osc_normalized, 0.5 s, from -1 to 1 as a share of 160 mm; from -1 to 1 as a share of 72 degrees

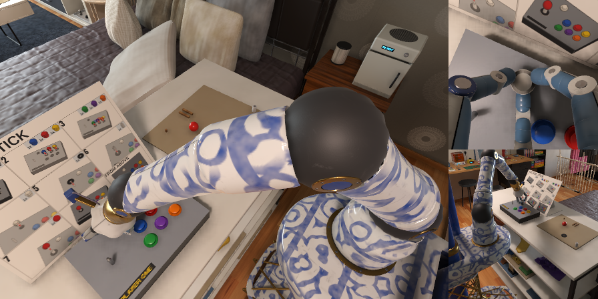R 561 341 903, 47 20 -86, -4 -97 -25, 21, tips 0 -18 146, 16 9 146, -17 9 146. Base. Camera 205 365 1505, 36 -50 -79, -80 -60 3

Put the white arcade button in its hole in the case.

[0.001, -0.004, -0.017, 0.008, -0.007, 0.000, 0.92, 0.000, 0.000, 0.000, 0.000, 0.000, 0.000, 0.000, 0.000, 0.000, 0.000, 0.000, 0.000]
